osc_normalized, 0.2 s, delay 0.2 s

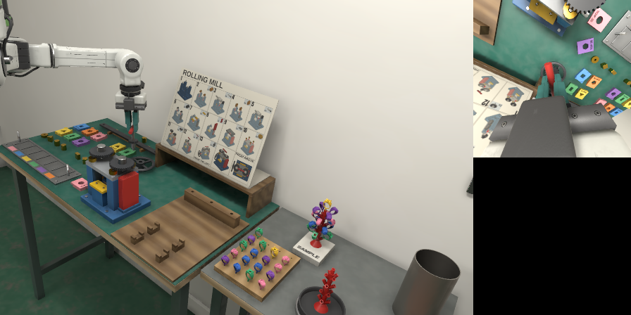R 803 212 199, 1 -5 -100, -75 66 -4, 12. Base. Camera 179 -851 741, 66 59 -46, 71 -70 12

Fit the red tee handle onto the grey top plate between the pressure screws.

[-0.215, -0.153, 0.155, -0.043, 0.031, 0.342, 1.00, 0.000, 0.000, 0.000]
